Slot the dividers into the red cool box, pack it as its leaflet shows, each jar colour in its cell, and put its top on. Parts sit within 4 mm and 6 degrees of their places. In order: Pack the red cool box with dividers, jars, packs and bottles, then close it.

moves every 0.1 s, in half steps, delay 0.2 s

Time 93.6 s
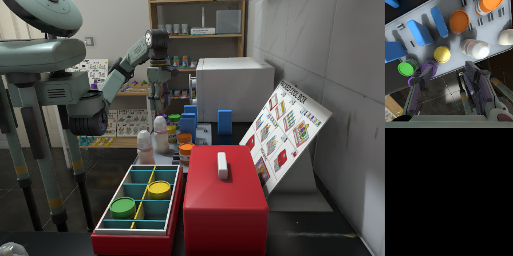C520 R472566512500600499454499411070e419541573

R496552569e432516506
R497558546e458522506
R499552522e470508500
R500534506e477488493
R498516501e485486493
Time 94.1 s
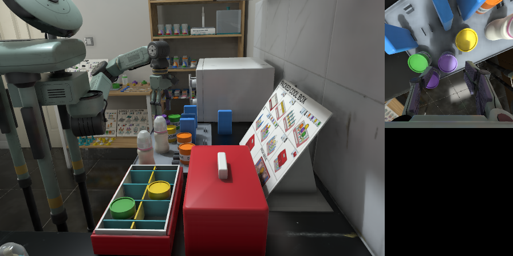C520 R470578530500600499450499414070e398545576

R499504498
hold
hold
R500512500
R500526500
R500534500
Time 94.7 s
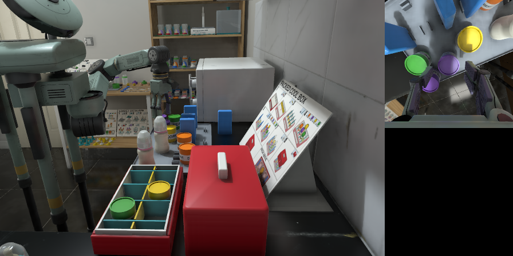C520 R470582530500600500450500414070e395543575

R500532500
R500526500
R500518500500502500500
R500510500
R500504500500500500500
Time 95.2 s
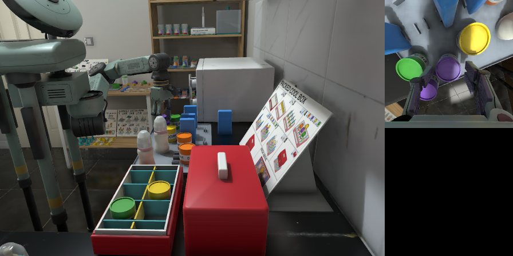C520 R470589530500600500450500414070e394546576

hold
hold
R500500500500500500477
hold
hold
hold
